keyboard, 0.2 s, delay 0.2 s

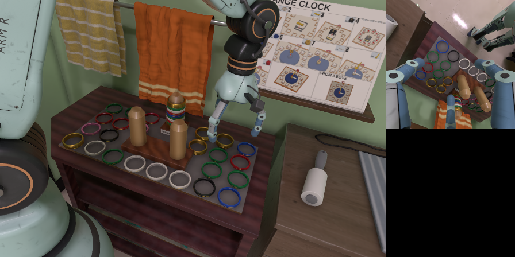R 117 357 474, 0 100 -1, -98 0 22, 107, tips 0 -64 147, 52 30 147, -52 30 147. Base. Camera 1411, 5 62 79, 100 -8 0

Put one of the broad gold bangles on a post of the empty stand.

> a9 f33 w33 q6 x20 thumb 0 5 0 index -3 -2 0 middle 3 -2 0
